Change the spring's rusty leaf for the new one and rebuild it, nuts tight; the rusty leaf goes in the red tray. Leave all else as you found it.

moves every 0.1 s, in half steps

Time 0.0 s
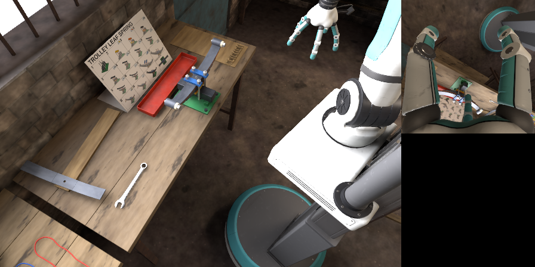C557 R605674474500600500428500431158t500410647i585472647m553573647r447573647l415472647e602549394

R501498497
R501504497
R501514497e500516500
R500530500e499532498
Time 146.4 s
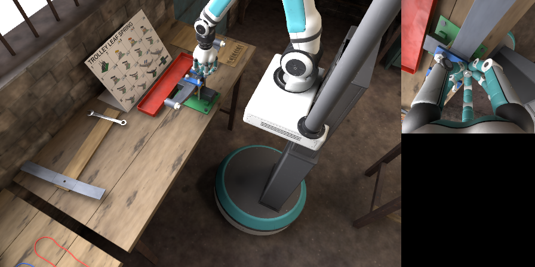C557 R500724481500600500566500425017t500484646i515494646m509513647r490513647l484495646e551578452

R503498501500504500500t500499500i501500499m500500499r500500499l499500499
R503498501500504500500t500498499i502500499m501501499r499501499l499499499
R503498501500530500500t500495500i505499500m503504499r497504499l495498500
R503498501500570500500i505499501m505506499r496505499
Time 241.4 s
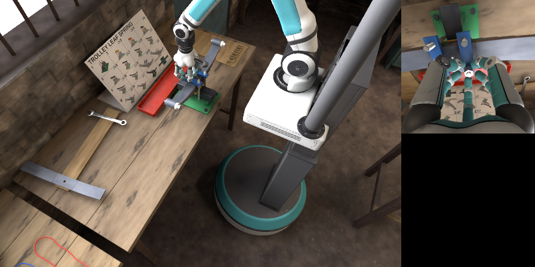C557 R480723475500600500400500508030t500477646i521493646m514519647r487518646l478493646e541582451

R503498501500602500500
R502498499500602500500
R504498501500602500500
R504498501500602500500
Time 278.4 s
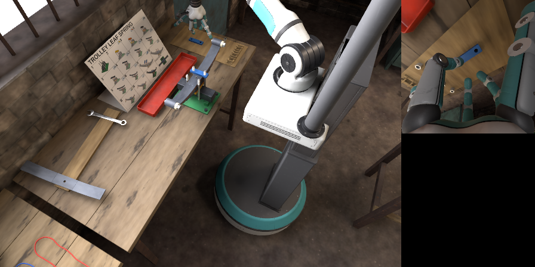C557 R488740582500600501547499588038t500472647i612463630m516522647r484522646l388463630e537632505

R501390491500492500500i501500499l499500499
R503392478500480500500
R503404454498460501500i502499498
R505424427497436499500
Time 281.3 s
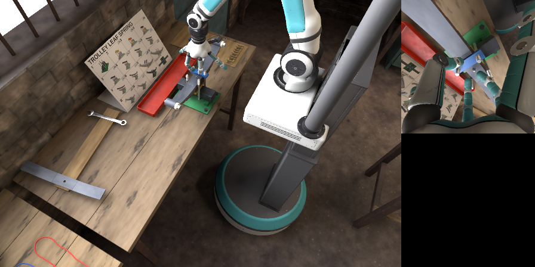C557 R493719484500600500453500412038t500472647i613463629m516522647r484522646l387463629e550578452

R504526501
R504528501
R503524501
R503520501
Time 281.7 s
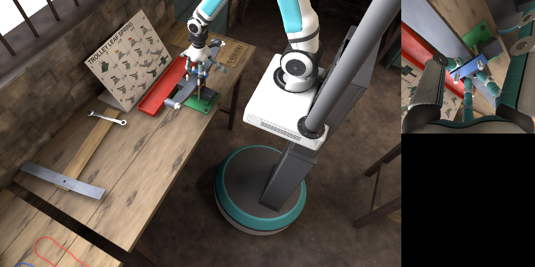C557 R493725484500600500453500412038t500472647i613463629m516522647r484522646l387463629e546580454

hold
hold
hold
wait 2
R504500501
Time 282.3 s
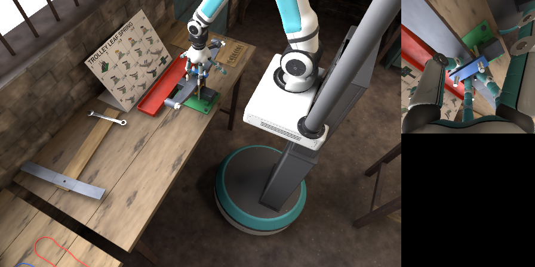C557 R493727484500600500453500412038t500473647i613463629m516522647r484522646l387463629e545581455

R505502502
hold
Rt500499500
hold
Rm501501500
Rt500501500m499498500r501499500
R503500501t500505500m497496500r503496500
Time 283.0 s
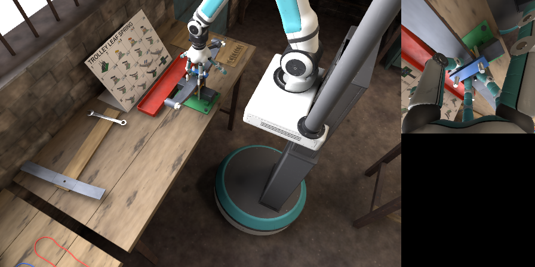C557 R494727484500600500453500412037t500473646i613463629m515522646r484522646l387463629e545581455

Rt500509500m495493500r505493500
Rt500511500m494491500r506491500
Rt500502499i499500501m499498499r502498499l501500501
Rt500505496i496501504m497495496r503495496l503501503
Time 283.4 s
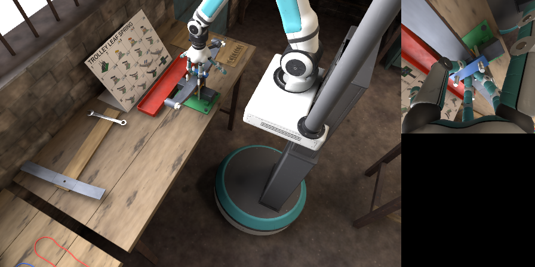C557 R493726484500600500453500412026t500480647i613463629m512517647r488517647l388463629e545581455

Rt500511492i494502505m494492493r506492493l506502505
Rt500511493i494502506m494491494r506491494l506502505
Rt500512494i494502505m494490495r506490495l506502505
Ri494502505l506502505
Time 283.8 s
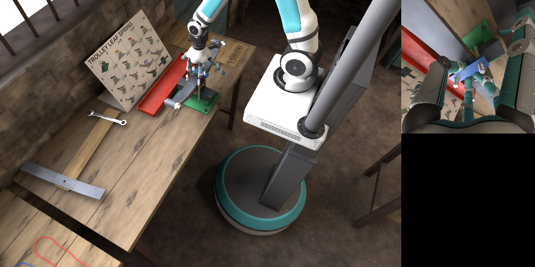C557 R493727484500600500453500412023t500481645i606466635m511516645r489516645l394466635e545581455

Ri494502505l506502504
Ri494502504l506502504
Rl506502504
Rl507502504
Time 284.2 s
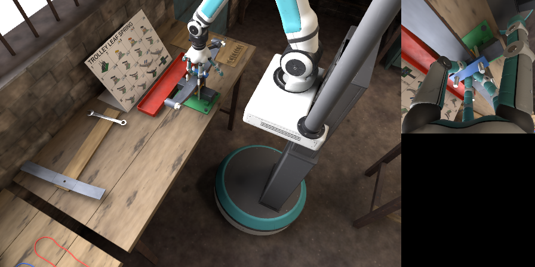C557 R493727484500600500453500412022t500481645i599468640m510516645r489516645l401468640e545581455

Ri496501502m496490495l507502504
Ri495502503r505490495l507502504
Ri494502503l506502503
hold
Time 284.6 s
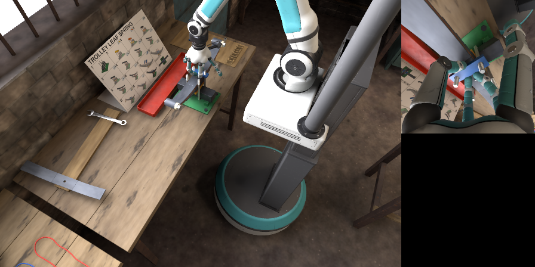C557 R493727484500600500453500412022t500481645i594470643m511516645r489516646l409470644e545581455

R503496501i496501502r504490495
R503488501i496501502
R503478501
R504468501
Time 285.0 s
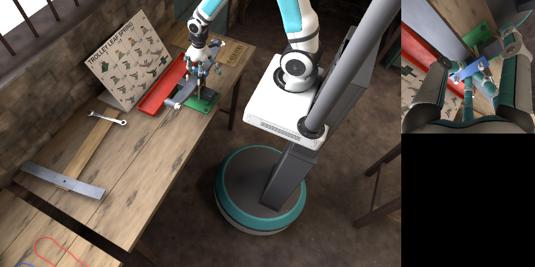C557 R493724484500600500453500412022t500481645i590471645m511516645r489516646l411471645e546580454

R504464501
R503466501
R503470501
R503482501
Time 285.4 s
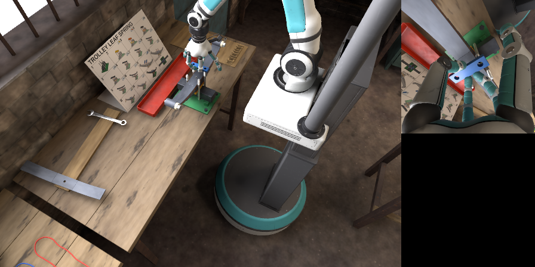C557 R494717484500600500453500412022t500481645i589471645m511516645r489516646l411471645e551578451

hold
R503498501
R503496501
R503492501m497490495r503489495
